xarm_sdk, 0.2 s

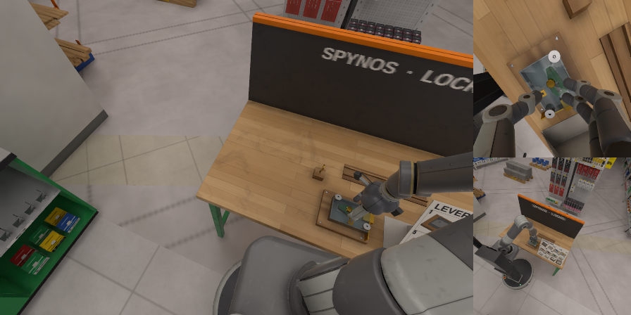R 398 -165 954, 5 4 -100, 79 -62 1, 36, tips 0 -31 175, 30 29 178, 0 29 178, -30 125 157. Base. Head 17 58. Camera 7 177 1735, 51 16 -84, 29 -96 0
arm.set_servo_cartesian([398.4, -164.8, 953.6, 179.5, -3.6, 52.0])
arm.set_gripper_position(204)
arm.move_thumb(0.0, -30.9, 175.4)
arm.move_index(30.3, 28.9, 178.0)
arm.move_middle(0.0, 28.8, 178.0)
arm.move_ring(-30.3, 124.5, 157.2)
base.move(0.0, 0.0, 0.0)
head.move(17.0, 57.5)

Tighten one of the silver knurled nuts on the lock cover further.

arm.set_servo_cartesian([389.3, -178.3, 953.5, 176.2, -2.5, 77.2])
arm.set_gripper_position(205)
arm.move_thumb(0.0, -30.7, 175.4)
arm.move_index(30.3, 28.8, 178.4)
arm.move_middle(0.0, 29.5, 178.1)
arm.move_ring(-30.3, 123.6, 158.1)
